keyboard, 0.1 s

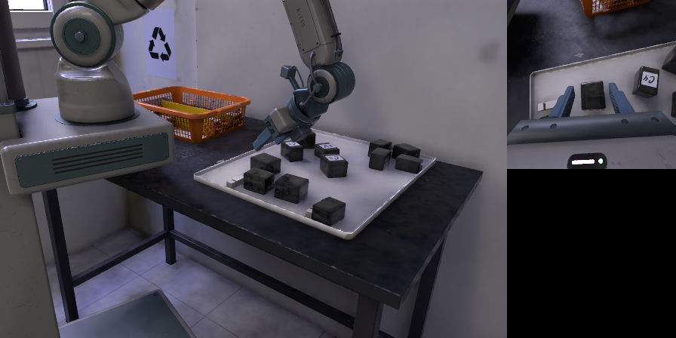R 43 296 885, -48 71 52, 73 -1 68, 56. Base. Camera 379, 1 38 92, 100 -3 0

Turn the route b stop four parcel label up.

> d1 f15 e1 z5
